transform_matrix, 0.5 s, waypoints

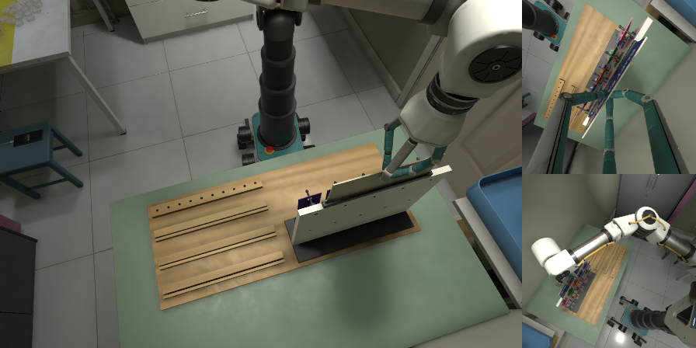R 619 109 354, 3 -6 -100, 99 16 2, 0, tips 0 -7 199, 4 4 199, -5 4 198. Base. Camera 851 -149 889, -44 3 -90, 13 99 -4
matrix: -0.156 0.987 0.028 0.619 0.986 0.157 -0.056 0.109 -0.060 0.019 -0.998 0.354; gripper: 0.000; thumb: 0.000 -0.007 0.199; index: 0.004 0.004 0.199; middle: -0.005 0.004 0.198
base: 0.000 0.000 0.000

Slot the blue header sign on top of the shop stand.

matrix: -0.156 0.987 0.028 0.621 0.986 0.157 -0.055 0.110 -0.059 0.019 -0.998 0.351; gripper: 0.007; thumb: 0.000 0.007 0.194; index: -0.010 -0.007 0.192; middle: 0.009 -0.005 0.192
